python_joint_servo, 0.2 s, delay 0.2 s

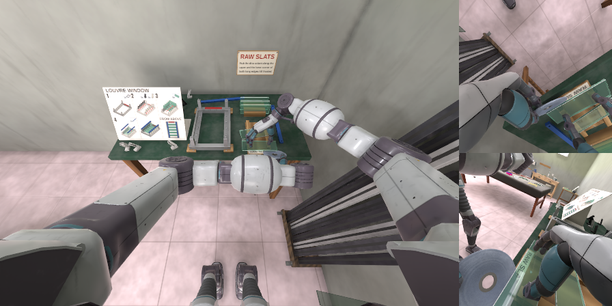R joints 65 36 -69 68 106 -77 -72, 669 -174 50, -21 1 -98, -10 99 3, 87, tips 21 5 153, 34 111 155, 9 113 154. L joints 57 1 -91 93 9 -85 -90, 557 -270 64, 96 -12 -23, 24 5 97, 0, tips 15 -48 152, 36 -68 155, 7 -68 155. Torso joints 558. Base. Head 0 54. Camera 110 -1 729, 58 0 -81, 0 -100 0
right.servo_j([1.132, 0.630, -1.196, 1.181, 1.850, -1.341, -1.257])
right.gripper.move(0.087)
right.move_thumb(0.021, 0.005, 0.153)
right.move_index(0.034, 0.111, 0.155)
right.move_middle(0.009, 0.113, 0.154)
left.servo_j([0.993, 0.016, -1.592, 1.630, 0.149, -1.489, -1.576])
left.gripper.move(0.000)
left.move_thumb(0.015, -0.048, 0.152)
left.move_index(0.036, -0.068, 0.155)
left.move_middle(0.007, -0.068, 0.155)
torso.move(0.558)
base.move(0.000, 0.000, 0.000)
head.move(0.002, 0.951)

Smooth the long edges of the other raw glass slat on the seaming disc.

right.servo_j([1.118, 0.613, -1.195, 1.132, 1.865, -1.353, -1.300])
right.gripper.move(0.072)
right.move_thumb(0.017, 0.010, 0.153)
right.move_index(0.034, 0.112, 0.155)
right.move_middle(0.009, 0.112, 0.156)
left.servo_j([1.004, 0.239, -1.600, 1.834, 0.138, -1.461, -1.587])
left.move_thumb(0.021, -0.077, 0.140)
left.move_index(0.032, -0.055, 0.149)
left.move_middle(0.007, -0.055, 0.149)
torso.move(0.557)
